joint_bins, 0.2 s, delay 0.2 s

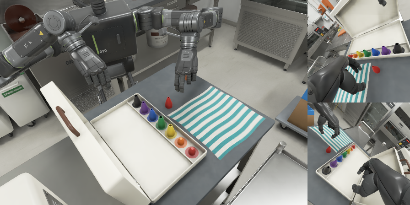R joints 108 39 -65 111 82 -91 46, 470 -96 1081, 0 0 -100, 90 43 0, 21, tips 15 22 124, 15 72 125, 6 43 74, -10 40 66, -21 39 59. L joints 101 55 -73 107 87 -72 16, 516 186 1003, 2 0 -100, -80 60 -2, 38, tips 15 -20 125, 24 -73 125, 6 -73 126, -10 -40 64, -22 -40 58. Torso joints 208. Base. Camera 1027 -93 1508, -67 21 -72, 37 92 -8

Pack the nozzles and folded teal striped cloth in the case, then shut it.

128 128 128 128 128 128 128 55 128 128 128 128 128 128 128 128 128 128 128 128 128 128 128 125 157 136 148 142 127 119 102 128 128 128 128 128 128 128 128 128 128 128 128 128 128 128 128 128 128 128
